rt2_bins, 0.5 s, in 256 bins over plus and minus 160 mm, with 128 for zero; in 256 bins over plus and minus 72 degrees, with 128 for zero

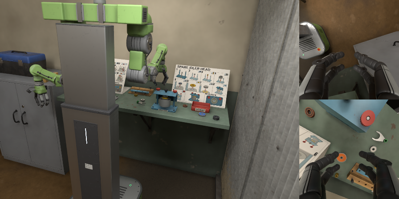R 516 -219 146, -1 1 -100, -54 84 1, 49, tips 19 -33 147, 18 32 147, -18 33 147, -18 -33 147. L 146 572 -12, 0 0 -100, 34 94 0, 24, tips 19 20 146, 18 -20 147, -18 -20 147, -18 19 147. Base. Camera -989 -559 626, 89 25 -37, 28 -96 4

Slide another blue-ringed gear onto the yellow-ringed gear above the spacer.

0 122 36 132 128 128 114 155 128 128 128 128 128 128 128 128 128 128 128 128 128 128 128 128 128 128 208 128 128 128 128 128 128 128 128 128 128 128 128 128 128 128
